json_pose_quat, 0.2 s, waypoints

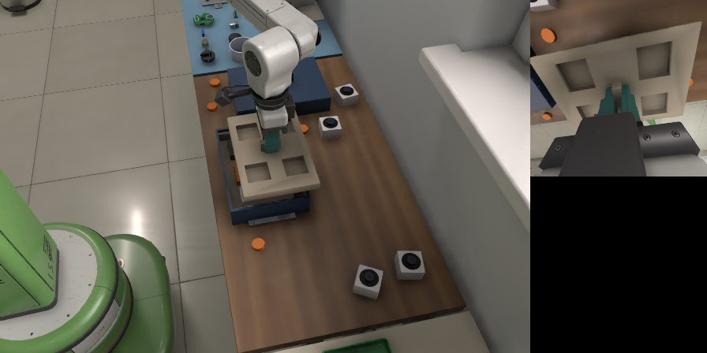R 556 -34 112, 0 0 -100, -5 -100 0, 13. Base. Camera 404 -672 832, 13 61 -78, 97 -24 -2
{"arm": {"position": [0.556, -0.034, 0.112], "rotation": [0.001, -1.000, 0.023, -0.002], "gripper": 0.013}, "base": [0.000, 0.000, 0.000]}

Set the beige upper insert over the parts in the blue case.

{"arm": {"position": [0.533, -0.026, 0.094], "rotation": [0.000, -1.000, 0.023, -0.002], "gripper": 0.000}}
